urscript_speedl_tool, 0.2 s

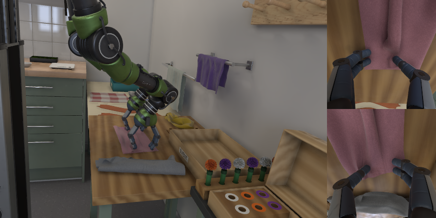R -36 437 957, 1 100 0, 96 -1 27, 49, tips 0 -34 146, 12 31 146, -12 33 146. L -90 437 1148, 0 100 0, -96 0 -27, 48, tips 0 34 146, 12 -31 147, -12 -31 147. Camera 455, 3 28 96, 99 -10 0

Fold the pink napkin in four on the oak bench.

speedl(in_tool([-0.002, 0.000, -0.030, -0.06, 0.01, 0.00]), a=5) # right
rq_move(158) # right
set_thumb([0.000, 0.007, -0.001]) # right
set_index([0.000, 0.000, 0.000]) # right
set_middle([0.000, -0.008, 0.000]) # right
speedl(in_tool([0.000, 0.004, -0.027, 0.05, -0.01, 0.00]), a=5) # left
rq_move(154) # left
set_thumb([0.000, 0.000, 0.000]) # left
set_index([0.000, 0.000, 0.000]) # left
set_middle([0.000, 0.000, 0.000]) # left
